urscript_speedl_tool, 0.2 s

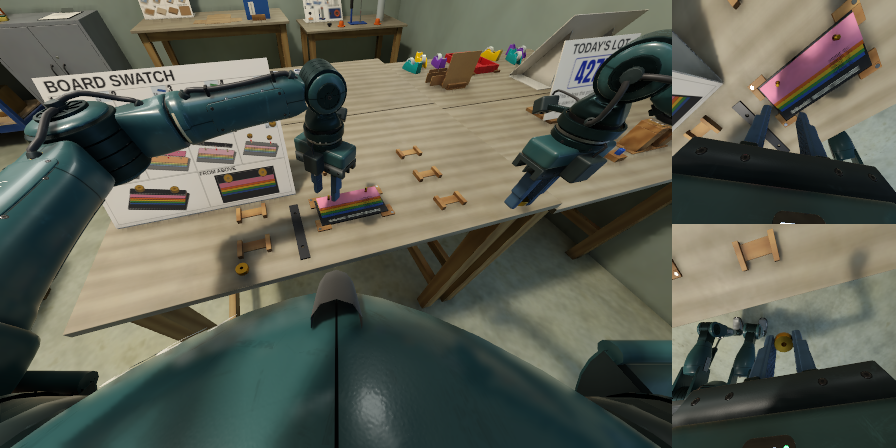R 343 297 295, -1 100 0, 96 1 26, 24. L -21 344 368, 0 100 0, 83 0 -56, 36. Base. Head 0 52. Camera 419, 0 78 62, 100 0 0

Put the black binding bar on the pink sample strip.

speedl(in_tool([0.000, 0.000, 0.000, 0.00, 0.00, 0.00]), a=5) # right
rq_move(221) # right
speedl(in_tool([-0.106, -0.035, 0.002, 0.00, 0.01, -1.40]), a=5) # left
rq_move(171) # left
set_base([0.000, 0.000, 0.00])
set_head([0.00, 0.00])
